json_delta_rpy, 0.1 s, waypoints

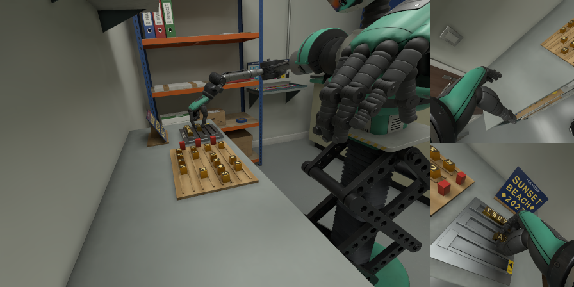R 541 -357 39, 2 -1 -100, 100 5 2, 9, tips 15 29 124, 15 62 126, 7 45 62, -10 43 56, -22 41 51. L 402 360 234, 0 0 -100, -100 0 0, 96, tips 15 12 123, 21 -106 124, 4 -106 125, -12 -107 122, -28 -104 102. Camera 623 563 317, -15 -91 -37, -98 19 -8

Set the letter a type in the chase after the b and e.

{"right": {"position": {"x": 0.4, "y": -0.3, "z": 6.7}, "grip": 0.15, "thumb": {"thumb_x": 0.0, "thumb_y": -4.6, "thumb_z": 0.0}, "index": {"index_x": -0.9, "index_y": 4.8, "index_z": -1.0}, "middle": {"middle_x": 0.0, "middle_y": -0.5, "middle_z": 1.9}, "ring": {"ring_x": 0.0, "ring_y": 0.1, "ring_z": 1.4}, "little": {"little_x": 0.7, "little_y": -1.0, "little_z": 0.8}}, "left": {"position": {"x": 0.0, "y": -0.6, "z": -0.2}, "rotation": {"roll": 0.2, "pitch": -0.2, "yaw": 0.0}}}
